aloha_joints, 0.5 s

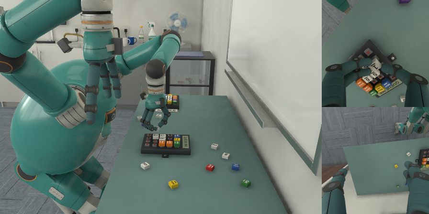R joints 69 143 -24 77 -49 116 79, 312 -540 317, 0 0 -100, 0 100 0, 126, tips 0 -75 146, 12 74 147, -12 74 147. L joints 152 32 -90 107 -65 75 150, 363 -89 55, 1 0 -100, 67 75 1, 18, tips 0 20 129, 12 -15 130, -12 -15 131. Torso joints 272. Base. Camera 494 -1075 512, -11 93 -35, 99 12 0
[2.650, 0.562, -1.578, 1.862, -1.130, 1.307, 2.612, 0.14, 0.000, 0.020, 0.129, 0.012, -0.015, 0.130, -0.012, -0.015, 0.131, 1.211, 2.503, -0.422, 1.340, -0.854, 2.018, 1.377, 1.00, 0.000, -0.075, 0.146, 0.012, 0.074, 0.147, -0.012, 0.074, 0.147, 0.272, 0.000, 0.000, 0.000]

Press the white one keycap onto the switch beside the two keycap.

[2.639, 0.559, -1.609, 1.885, -1.154, 1.270, 2.706, 0.03, 0.000, 0.016, 0.127, 0.012, -0.011, 0.128, -0.012, -0.011, 0.129, 1.211, 2.502, -0.422, 1.339, -0.854, 2.018, 1.377, 1.00, 0.000, -0.075, 0.146, 0.012, 0.074, 0.147, -0.012, 0.074, 0.147, 0.272, 0.000, 0.000, 0.000]
